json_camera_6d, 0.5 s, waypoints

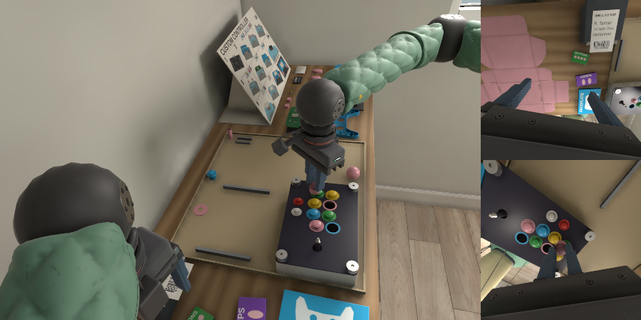R 169 50 741, 11 75 65, -54 -51 68, 19. L -111 203 407, 12 75 65, 52 -60 60, 110. Base. Camera 1447, -11 -75 -65
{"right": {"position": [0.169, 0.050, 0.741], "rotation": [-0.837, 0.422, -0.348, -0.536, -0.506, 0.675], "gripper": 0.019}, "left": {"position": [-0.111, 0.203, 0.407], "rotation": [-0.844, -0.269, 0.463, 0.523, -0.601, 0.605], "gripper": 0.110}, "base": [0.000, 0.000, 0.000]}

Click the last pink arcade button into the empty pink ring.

{"right": {"position": [0.200, 0.071, 0.728], "rotation": [-0.877, 0.382, -0.292, -0.467, -0.534, 0.704], "gripper": 0.000}, "left": {"position": [-0.111, 0.203, 0.408], "rotation": [-0.844, -0.268, 0.464, 0.523, -0.601, 0.605], "gripper": 0.110}, "base": [0.000, 0.000, 0.000]}
